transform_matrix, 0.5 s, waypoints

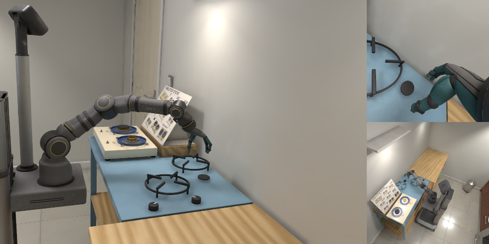R 648 -145 139, 0 0 -100, 99 -16 0, 70, tips 13 -2 104, 18 81 106, 3 81 105. Base. Camera 44 -1400 605, 37 90 -24, 93 -37 7
matrix: 0.162 0.987 0.003 0.648 0.987 -0.162 -0.001 -0.145 -0.001 0.003 -1.000 0.139; gripper: 0.070; thumb: 0.013 -0.002 0.104; index: 0.018 0.081 0.106; middle: 0.003 0.081 0.105
base: 0.000 0.000 0.000

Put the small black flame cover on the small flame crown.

matrix: 0.162 0.987 0.003 0.688 0.987 -0.162 -0.001 -0.146 -0.001 0.003 -1.000 0.038; gripper: 0.071; thumb: 0.013 -0.003 0.105
